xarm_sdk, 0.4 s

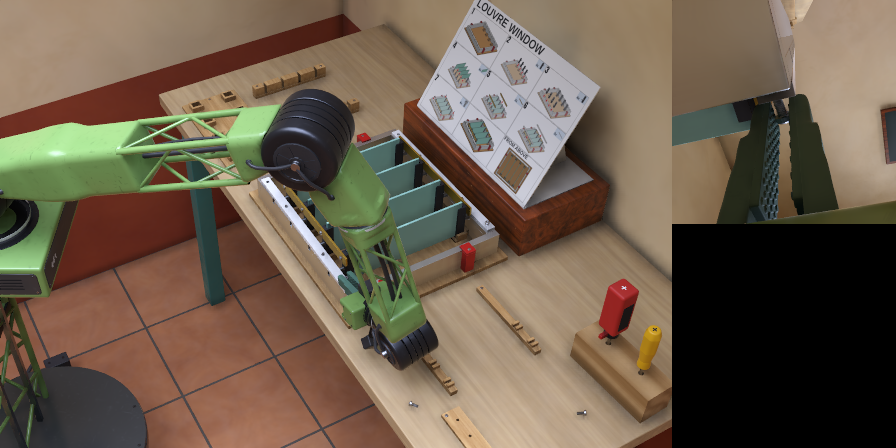R 740 -12 75, -49 85 -20, -87 -50 0, 10. Base. Camera 754 -1352 1493, -2 73 -69, 100 1 -1
arm.set_servo_cartesian([740.0, -11.6, 75.3, -179.2, 78.3, -59.2])
arm.set_gripper_position(79)
base.move(0.0, 0.0, 0.0)

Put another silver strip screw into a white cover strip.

arm.set_servo_cartesian([740.0, -11.6, 84.9, -179.3, 78.2, -59.3])
arm.set_gripper_position(0)
base.move(0.0, -0.1, 0.0)
